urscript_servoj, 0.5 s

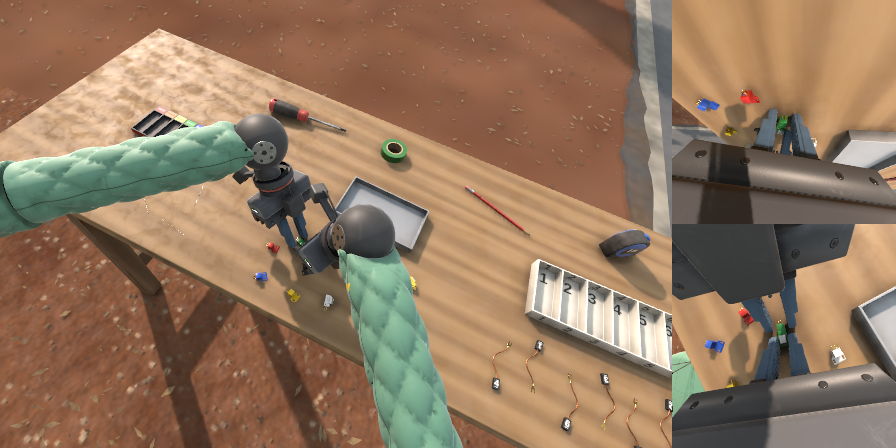R joints 60 35 -57 85 -102 76 -31, 922 -135 18, 16 46 -87, 95 -32 1, 14. L joints 71 12 -69 63 88 -84 -62, 933 -101 15, -14 -40 -90, 95 -32 -1, 21. Torso joints 589. Camera 628 -258 621, 52 14 -85, 43 -90 11
servoj([1.0513, 0.6050, -0.9957, 1.4865, -1.7782, 1.3207, -0.5422]) # right
rq_move(222) # right
servoj([1.2457, 0.2119, -1.2104, 1.0997, 1.5419, -1.4578, -1.0866]) # left
rq_move(207) # left
set_torso([0.589])

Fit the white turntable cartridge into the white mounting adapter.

servoj([1.0585, 0.6107, -0.9957, 1.4930, -1.7751, 1.3341, -0.5370]) # right
rq_move(193) # right
servoj([1.2458, 0.2116, -1.2110, 1.0989, 1.5410, -1.4572, -1.0870]) # left
rq_move(203) # left
